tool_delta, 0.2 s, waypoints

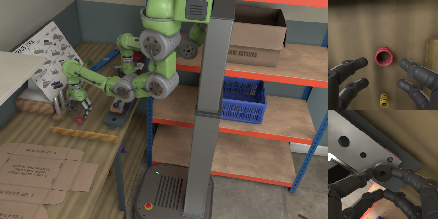R -168 895 1356, 0 100 0, -46 0 89, 22, tips 18 -19 146, 18 18 147, -18 6 144, -18 -6 144. L -393 938 1163, 1 100 0, -96 1 28, 47, tips 18 32 147, 18 -32 147, -18 -32 147, -18 32 146. Base. Camera 985, 2 62 79, 100 -3 0

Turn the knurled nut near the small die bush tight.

R503491500500500557485t500510496i500484494m500491495r500508495 L500500500500500500501t500500500i500500500m500500500r500500500 B500500500
